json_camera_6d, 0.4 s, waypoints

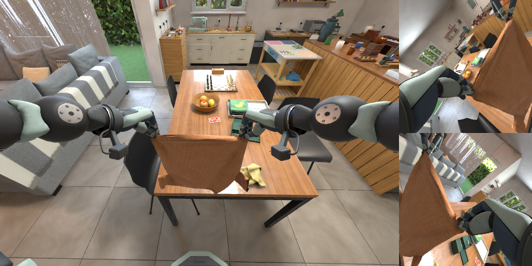R 124 4 398, -18 55 82, -47 -78 42, 0, tips 12 35 104, 18 42 105, 3 41 106, -11 39 102. L -127 3 399, 18 55 82, -45 79 -43, 0, tips 13 -36 105, 19 -45 106, 3 -39 105, -10 -38 102. Base. Head 0 45. Camera 1534, 0 -71 -71
{"right": {"position": [0.124, 0.004, 0.398], "rotation": [-0.863, 0.313, -0.397, -0.473, -0.776, 0.416], "gripper": 0.000, "thumb": [0.012, 0.035, 0.104], "index": [0.018, 0.042, 0.105], "middle": [0.003, 0.041, 0.106], "ring": [-0.011, 0.039, 0.102]}, "left": {"position": [-0.127, 0.003, 0.399], "rotation": [0.876, 0.291, -0.385, -0.448, 0.786, -0.426], "gripper": 0.000, "thumb": [0.013, -0.036, 0.105], "index": [0.019, -0.045, 0.106], "middle": [0.003, -0.039, 0.105], "ring": [-0.010, -0.038, 0.102]}, "base": [0.000, 0.000, 0.000], "head": [0.000, 0.786]}

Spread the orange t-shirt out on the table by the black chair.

{"right": {"position": [0.121, 0.003, 0.397], "rotation": [-0.863, 0.315, -0.395, -0.474, -0.775, 0.417], "gripper": 0.000, "thumb": [0.017, 0.068, 0.084], "index": [0.015, 0.019, 0.092], "middle": [0.005, 0.028, 0.098], "ring": [-0.011, 0.039, 0.102]}, "left": {"position": [-0.131, 0.003, 0.399], "rotation": [0.875, 0.290, -0.387, -0.448, 0.786, -0.425], "gripper": 0.000, "thumb": [0.018, -0.077, 0.081], "index": [0.015, -0.017, 0.092], "middle": [0.005, -0.027, 0.098], "ring": [-0.010, -0.038, 0.102]}, "base": [0.000, 0.001, 0.000], "head": [-0.003, 0.787]}
